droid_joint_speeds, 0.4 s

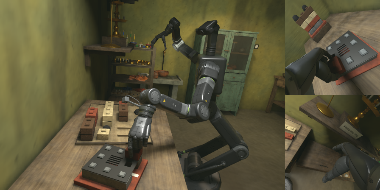R joints 118 41 -63 109 -92 111 -115, 405 -162 1240, 0 0 -100, 100 0 0, 96, tips 15 -12 123, 21 106 124, 4 106 125, -13 107 122, -28 104 102. L joints 16 54 33 71 11 -87 43, 327 782 888, 1 -1 -100, -8 -100 1, 34, tips 15 -12 125, 15 -77 125, 6 -45 62, -11 -43 56, -22 -42 51. Torso joints 271. Base. Camera 184 1391 1324, 19 -93 -31, -97 -23 8

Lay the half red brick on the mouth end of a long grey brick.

[0.00, 0.01, 0.00, 0.00, 0.00, 0.00, 0.00, 0.00, 0.000, 0.000, 0.000, 0.000, 0.000, 0.000, 0.000, 0.000, 0.000, 0.000, 0.000, 0.000, 0.000, 0.000, 0.000, 0.01, 0.01, 0.00, 0.01, 0.01, -0.03, -0.01, 0.61, -0.004, 0.068, 0.010, -0.006, -0.061, 0.013, 0.000, 0.000, 0.000, 0.000, 0.000, 0.000, 0.000, 0.000, 0.000, 0.000, 0.000, 0.000, 0.000]
